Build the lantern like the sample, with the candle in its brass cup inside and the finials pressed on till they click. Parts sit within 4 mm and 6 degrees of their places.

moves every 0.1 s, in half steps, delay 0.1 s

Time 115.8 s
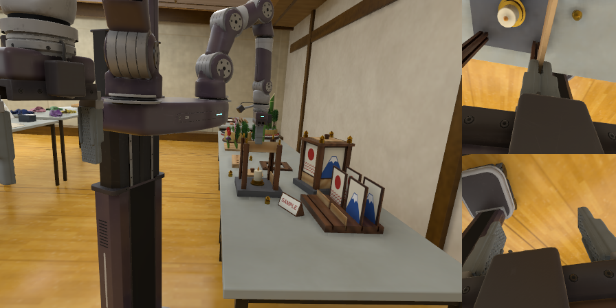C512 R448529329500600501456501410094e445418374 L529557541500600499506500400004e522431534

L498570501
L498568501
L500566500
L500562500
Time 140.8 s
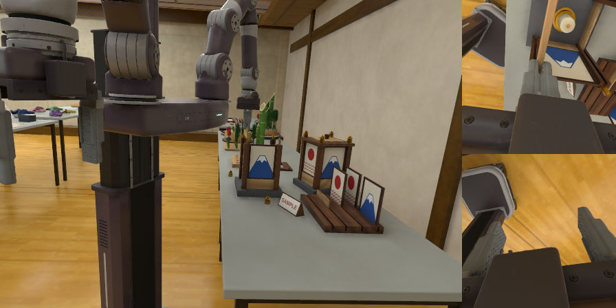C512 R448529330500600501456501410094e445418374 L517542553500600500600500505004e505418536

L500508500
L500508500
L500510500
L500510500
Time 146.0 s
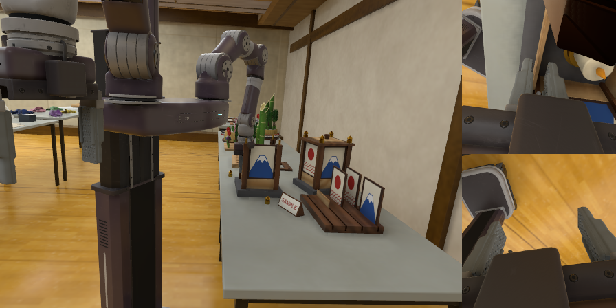C512 R448529330500600501456501410094e445418374 L517591553500600500600500505018e522465562

L499498498
hold
hold
hold
L500472500
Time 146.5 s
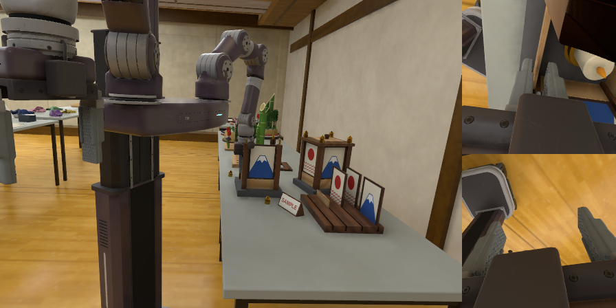C512 R448529330500600501456501410094e445418374 L517591553500600500600500505018e522465562

L500440500
L500414500
L499396498
L499390498
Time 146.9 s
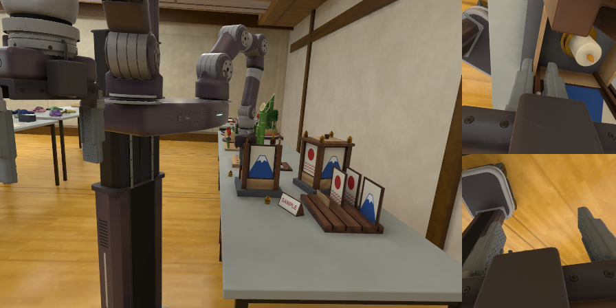C512 R448529330500600501456501410094e445418374 L517580553500600500600500505018e520453558

L502392499
L514394493
L534402484498500501503
L562428471
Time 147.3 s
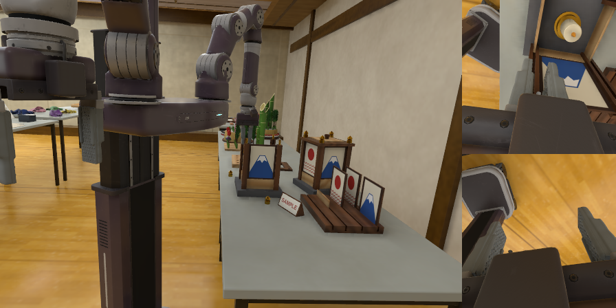C512 R447529330500600501456501410094e445418374 L518556552501600501600499505018e513429545

L585456460
L599478456
L601494452498500501504
L603502451
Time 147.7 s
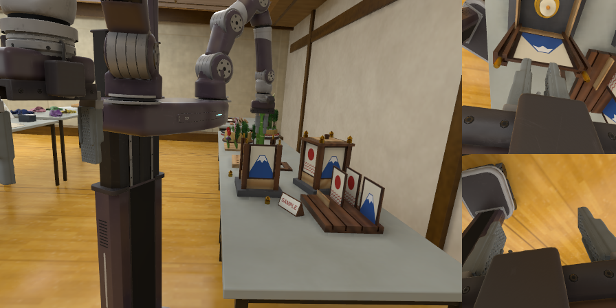C512 R447529329500600501456501410094e445418374 L534545544500600501600500505021e517421530

L601504452
L600508453498500496500
L600516453498500496503
L600526453
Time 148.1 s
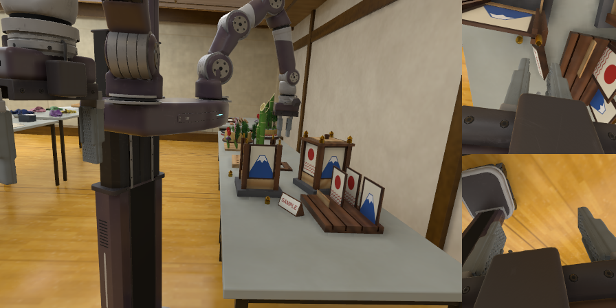C512 R448529330500600501456501410094e445418374 L556546534499600501600501505025e529425522

L596534455
L596538455
L594538456
L592538457
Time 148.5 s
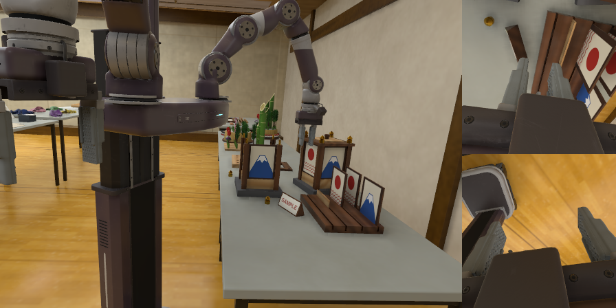C512 R448529329500600501456501410094e445418374 L578553524499600501600501505028e543436516

L592538457
L594540456
L590538457
L575532462
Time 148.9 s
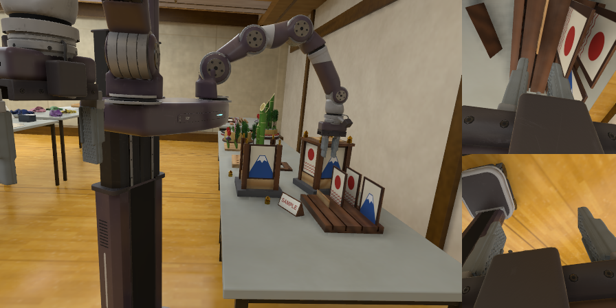C512 R448529329500600501456501410094e445418374 L598562515499600501600501505028e554451510

L553522473
L529510486
hold
hold
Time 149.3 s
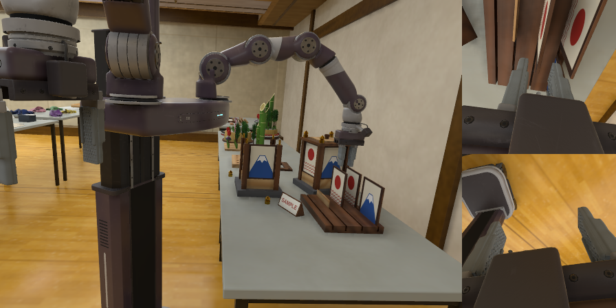C512 R448529329500600501456501410094e444418374 L610567509499600501600501505028e559462506

hold
L499522507
L500544513
L501550511
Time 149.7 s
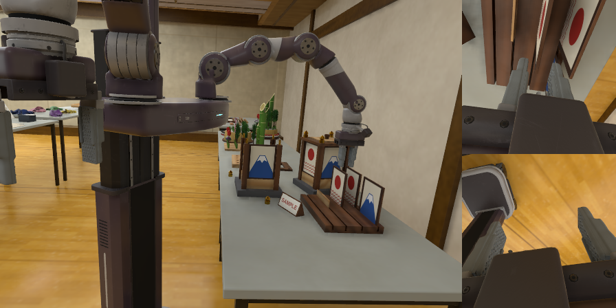C512 R448529329500600501456501410094e445418374 L611569509500600501600500505028e560464507

L498542505
L496524502
hold
hold
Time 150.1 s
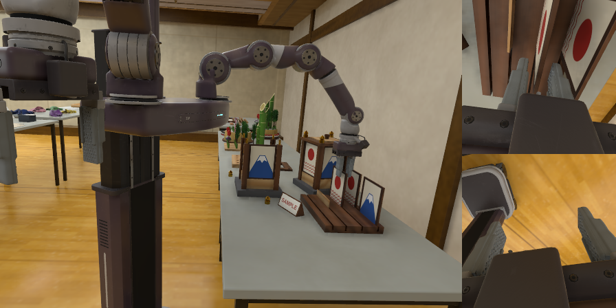C512 R448529330500600501456501410094e445418374 L611578511499600500600500505028e561471507

hold
L498498501500500500472
hold
hold
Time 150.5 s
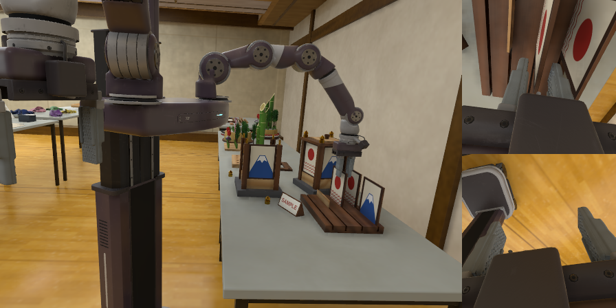C512 R448529329500600501456501410094e445418374 L611578511500600500600500505024e561471507

hold
hold
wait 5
L496478502
L496454502
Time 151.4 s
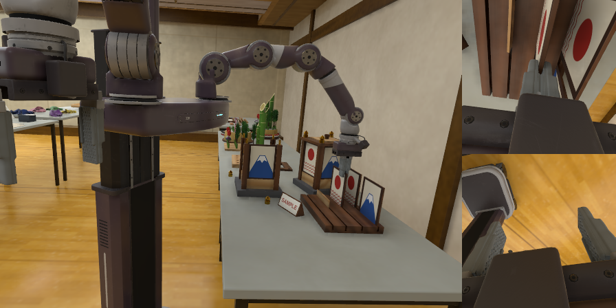C512 R448529329500600501456501410094e445418374 L610577511500600501600500505004e561471507

L495432503
L487416506
L468412513
L451414519
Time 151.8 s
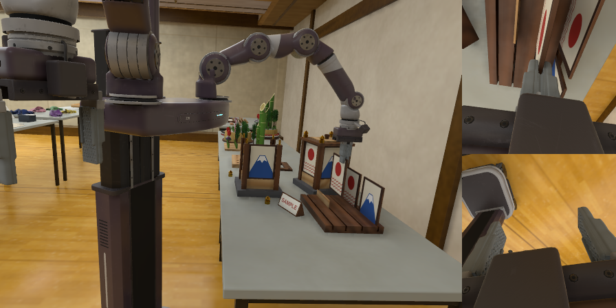C512 R448529329500600501456501410094e445418374 L609564511501600501600499505004e558459508

L438420523
L430424524
L426426526
L425430529499500503500
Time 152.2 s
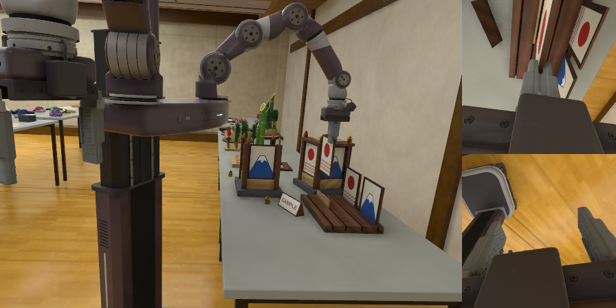C512 R448529330500600501456501410094e445418374 L595545516501600500600499505004e548440510

L427428528
L427428528
L424428527
L424428527
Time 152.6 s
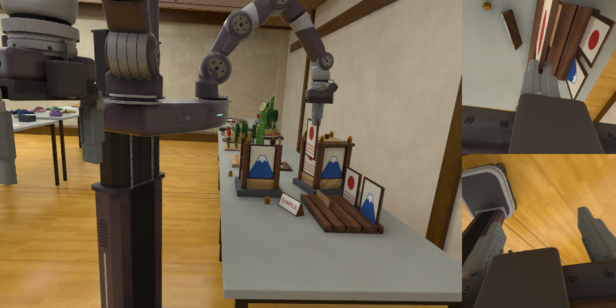C512 R448529329500600501456501410094e445418374 L580529522501600500600499505004e533424512

L427428528
L425432529
L417446530
L410462534
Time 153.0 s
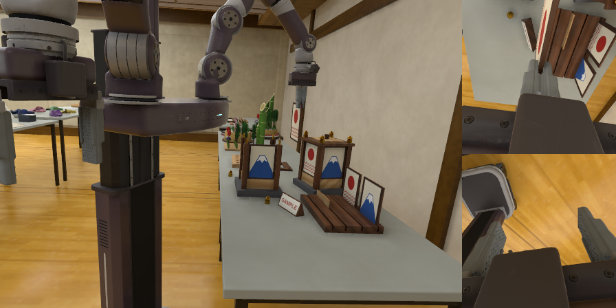C512 R448529329500600501456501410094e445418374 L563514528501600500600499505004e515413512

L406482535
L402498537
L401506538
L401506538
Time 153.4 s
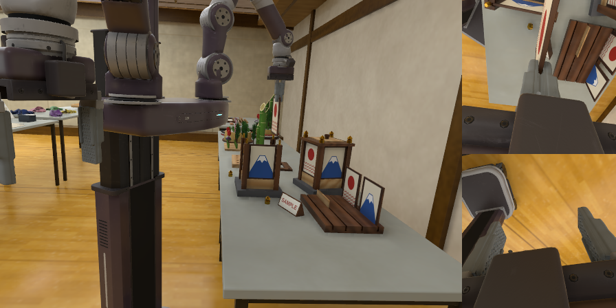C512 R448529329500600501456501410094e445418374 L543511535501600499600499505004e498408511

L402506537
L406508535e468490489
L421506530502500504500
L442504523
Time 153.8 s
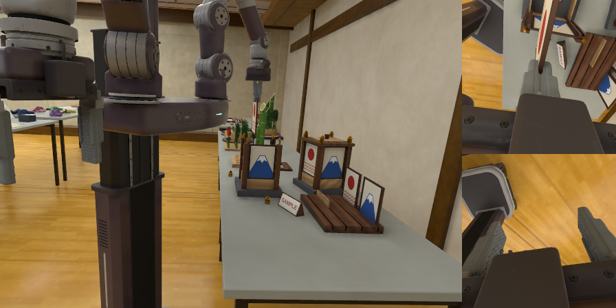C512 R447529329500600501456501410094e445418373 L522513542501600499600499505004e489406508

L470502512
hold
L499500503
hold
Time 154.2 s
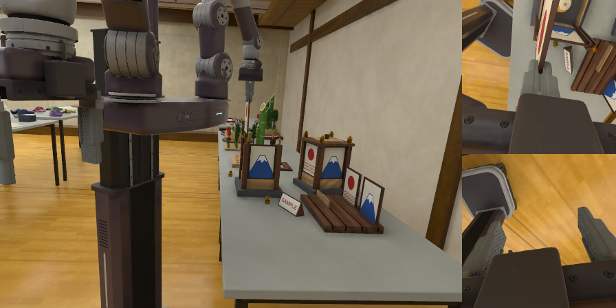C512 R447529330500600501456501410094e445418373 L517513544500600500600500505004e487406507

L500500504
L500502518
L498504529
L500510524
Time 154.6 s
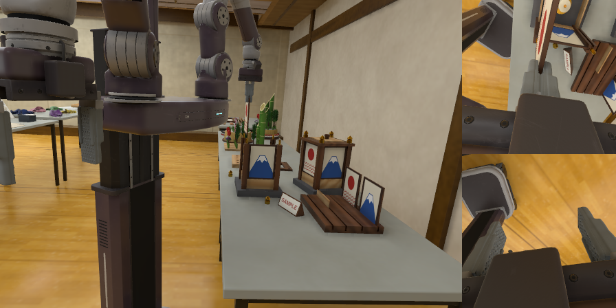C512 R447529329500600501456501410094e445418373 L517513546500600499600500505004e487406508

L500516513
L501512506
hold
hold
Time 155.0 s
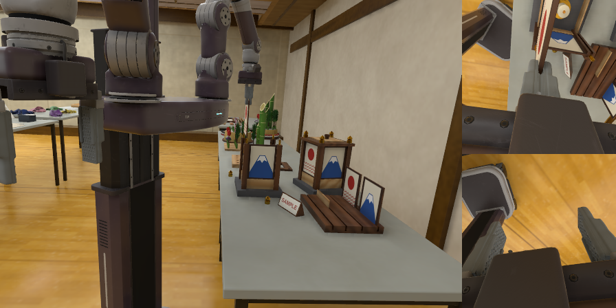C512 R448529330500600501456501410094e445418373 L517516549500600500600500505004e490407512

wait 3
L501500502
hold
L501500502
hold
hold
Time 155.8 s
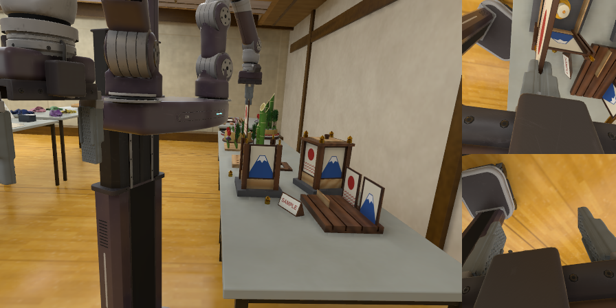C512 R447529330500600501456501410094e445418373 L517516549500600500600500505004e490407512

L500502500
L502506499
L503508501
L501508502
L500510500
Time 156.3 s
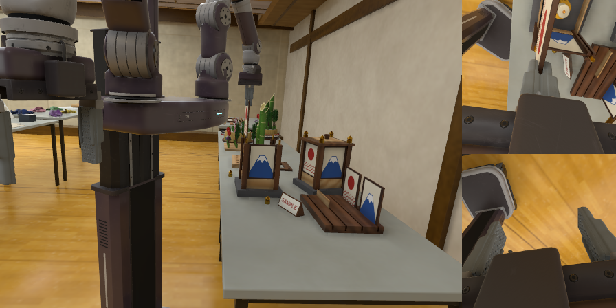C512 R447529329500600501456501410094e445418373 L517517549500600500600500505004e491407513

L500510500
L500508500
L498508501
L499510503
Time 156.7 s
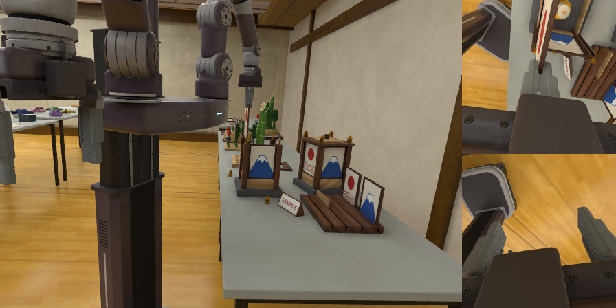C512 R448529330500600501456501410094e445418373 L517519549500600500600500505004e492408514

L501510502
L501508502
L500508500
L500508500
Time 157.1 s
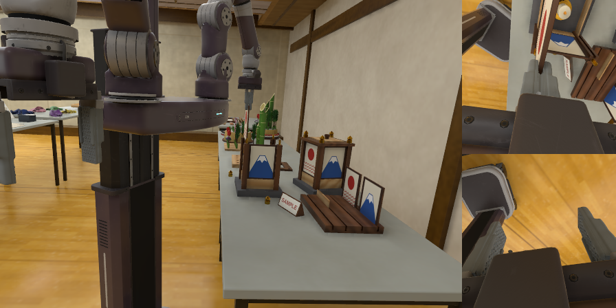C512 R448529330500600501456501410094e445418373 L517522549500600500600500505004e493408516

L500506500
L501506502
L501508502
L500508500
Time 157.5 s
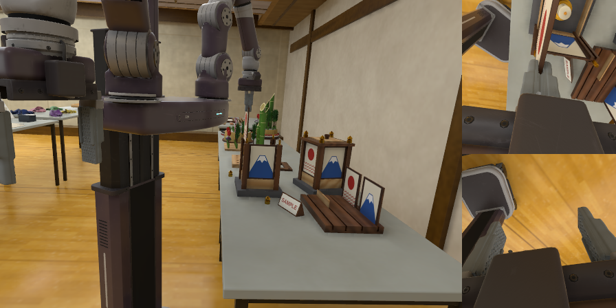C512 R447529330500600501456501410094e445418373 L517523549500600500600500505004e494409517

hold
hold
hold
L501524502
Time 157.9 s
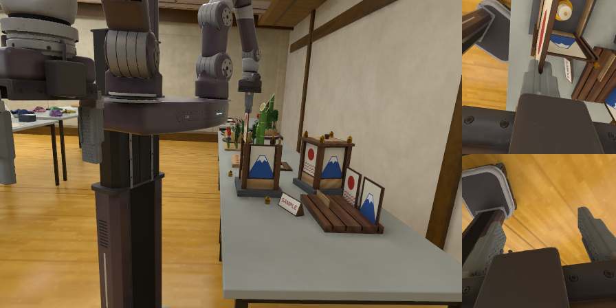C512 R448529330500600501456501410094e445418373 L517524549500600500600500505004e494409518

L499550503
L499566503
L502572504
L501576502
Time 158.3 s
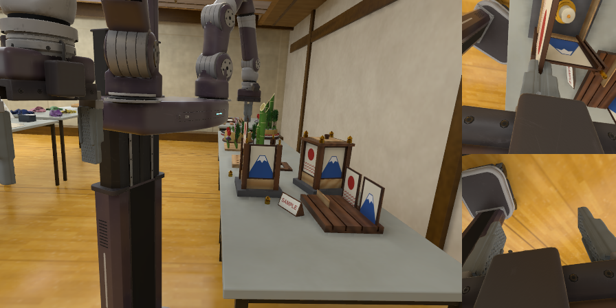C512 R447529330500600501456501410094e445418373 L517536549500600499600500505004e500413526

L500576500502500499500
L500574500
L500572500e532558545
L500560500
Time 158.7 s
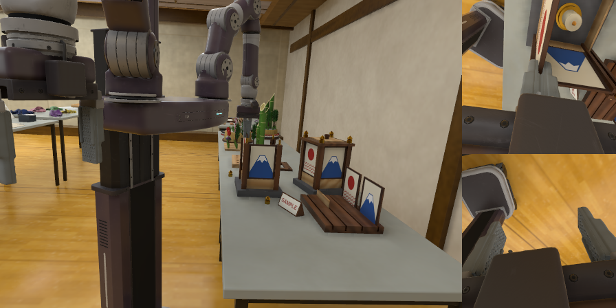C512 R448529330500600501456501410094e445418373 L517553549500600500600500505004e510425539

L500542500
L498522501
hold
hold
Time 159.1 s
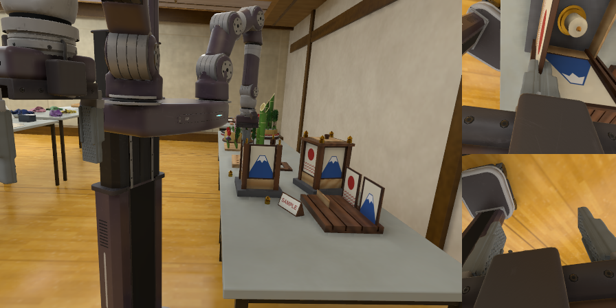C512 R448529330500600501456501410094e445419374 L517561549500600500600500505004e514434545

hold
L501500502500500500516
hold
hold
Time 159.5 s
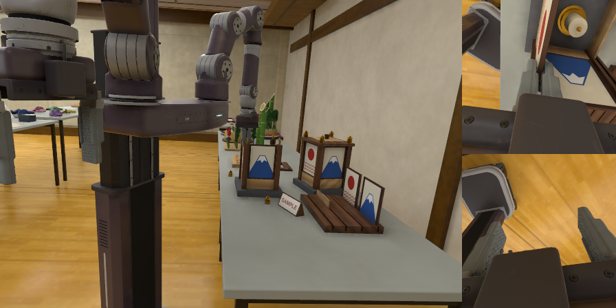C512 R448529330500600501456501410094e445419374 L517561549500600500600500505020e514434545

hold
hold
hold
L500474500e493476490
Re500500500 L503446496e485450472
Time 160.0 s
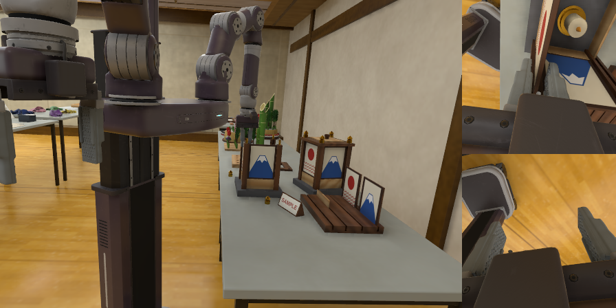C512 R448529330500600501456501410094e445419374 L517561549500600500600500505020e514434545

L514430482e480440443
L529430462500500500503e480444419
L552458447
L573496439498500501500
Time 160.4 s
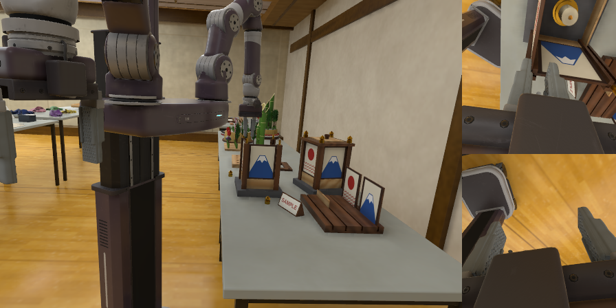C512 R447529330500600501456501410094e445419374 L520547545500600501600500505023e510422533

L582526444
L584544449
L582552457
L581556460499500498503
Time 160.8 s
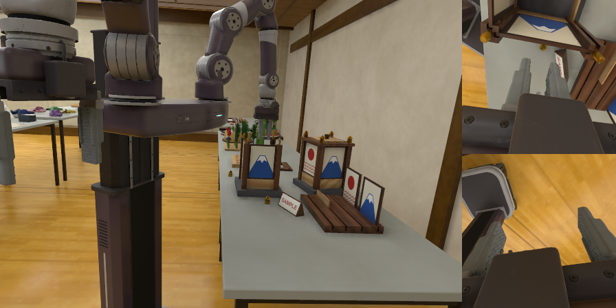C512 R448529329500600501456501410094e445419374 L536551533499600501600501505023e523426525

L580558463
L580560463
L579558465
L580558469
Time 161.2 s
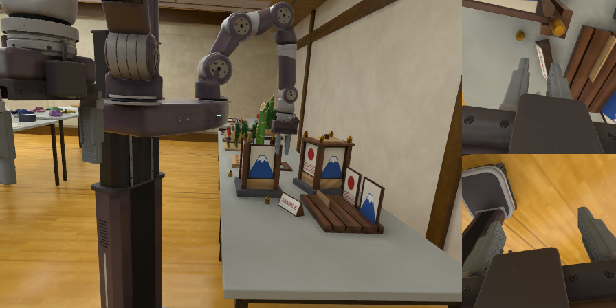C512 R448529329500600501456501410094e445419374 L554564526499600501600501505026e539439520

L583558470
L584558472
L582558472496500497500
L580558473
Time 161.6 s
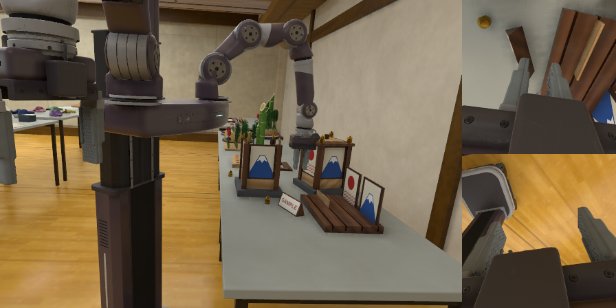C512 R448529329500600501456501410094e445419374 L572577519499600501600501505026e550453515

L581558475
L579554476
L566546480
L547534487
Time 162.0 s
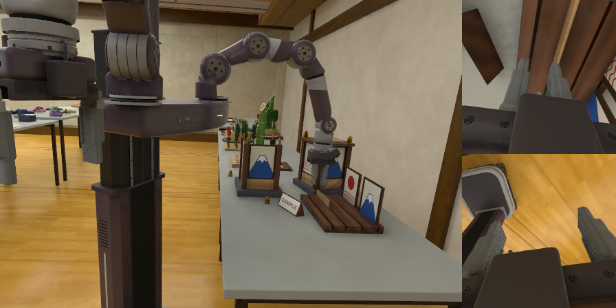C512 R448529329500600501456501410094e445419374 L590589513499600500600501505026e558470510

L523518493
hold
hold
L498498501
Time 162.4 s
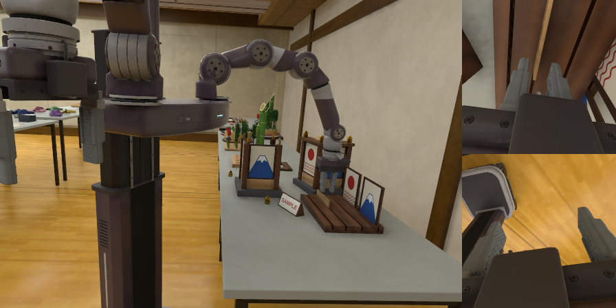C512 R448529330500600501456501410094e444419374 L597594512500600500600501505026e560477509

hold
hold
L499518507
L497536512
